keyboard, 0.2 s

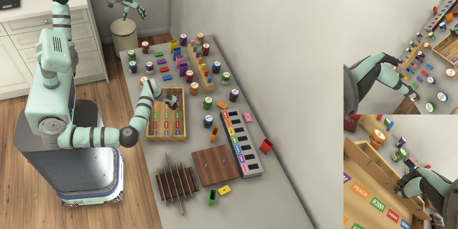R 4 1228 887, 4 100 -4, 100 -4 -1, 0, tips 13 34 104, 19 44 105, 4 45 105. L -188 910 1212, 0 100 0, -100 0 -9, 81, tips 13 10 103, 18 -89 104, 3 -90 105. Base. Camera 2158, 0 82 57, 100 0 0

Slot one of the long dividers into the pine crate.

R> f7 s1
